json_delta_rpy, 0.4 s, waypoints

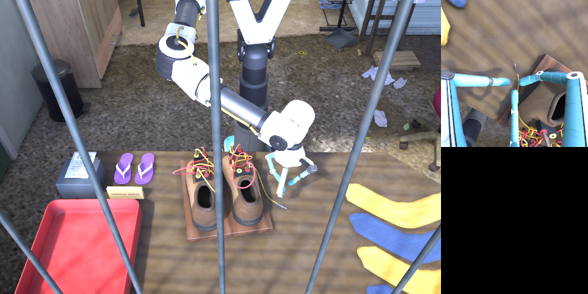R 596 -28 879, 0 -1 -100, 1 -100 1, 19, tips 0 -16 168, 14 8 168, -14 8 168. Base. Camera 1298 -304 1835, -69 8 -72, 14 99 -2

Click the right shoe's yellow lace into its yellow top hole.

{"arm": {"position": {"x": -0.1, "y": -12.4, "z": -85.6}, "rotation": {"roll": 0.4, "pitch": 0.0, "yaw": -0.4}, "thumb": {"thumb_x": 0.0, "thumb_y": 0.0, "thumb_z": 0.1}, "index": {"index_x": -0.1, "index_y": 0.0, "index_z": 0.1}, "middle": {"middle_x": 0.1, "middle_y": 0.0, "middle_z": 0.1}}, "base": {"forward": 0.0, "left": -0.2, "turn_left": 0.0}}
